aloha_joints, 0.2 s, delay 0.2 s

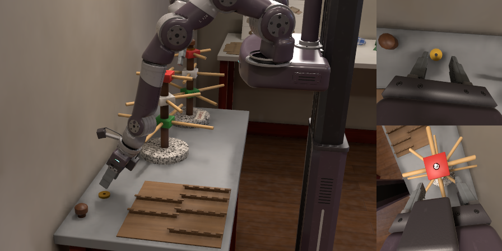R joints -2 21 22 116 64 31 -137, 402 -76 332, 8 47 -88, 99 -17 0, 72. L joints 20 61 54 53 135 20 19, 511 295 56, 50 -8 -86, -14 -99 1, 50. Torso joints 869. Base. Camera 70 1538 763, 15 -91 -38, -99 -17 1
[0.350, 1.061, 0.943, 0.921, 2.354, 0.353, 0.331, 0.53, -0.027, 0.367, 0.379, 2.024, 1.113, 0.544, -2.394, 0.77, 0.869, 0.000, 0.000, 0.000]

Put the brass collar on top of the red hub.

[0.332, 1.130, 0.926, 0.847, 2.400, 0.323, 0.325, 0.53, -0.027, 0.368, 0.379, 2.023, 1.111, 0.545, -2.393, 0.77, 0.869, 0.000, 0.000, 0.000]
